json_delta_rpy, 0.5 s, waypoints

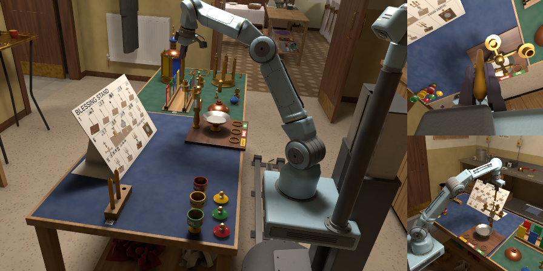R 586 -262 371, 20 -5 -98, -27 -96 0, 12. Base. Camera 331 1065 731, 9 -87 -48, -99 -14 6

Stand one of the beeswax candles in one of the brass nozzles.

{"arm": {"position": {"x": -6.9, "y": -34.1, "z": -12.9}, "rotation": {"roll": 0.0, "pitch": 0.0, "yaw": -0.1}, "grip": 0.09}, "base": {"forward": 0.1, "left": 0.6, "turn_left": 0.0}}
